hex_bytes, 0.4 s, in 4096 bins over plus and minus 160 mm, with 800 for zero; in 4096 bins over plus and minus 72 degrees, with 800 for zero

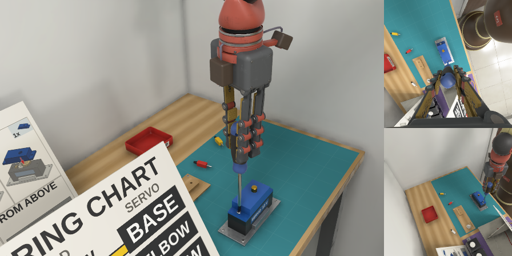R 61 392 544, 1 100 0, 54 -1 -84, 32. Camera 613, -3 55 84, 100 5 0

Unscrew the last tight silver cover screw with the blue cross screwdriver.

8027EC7FA7FC7FCD8FD46
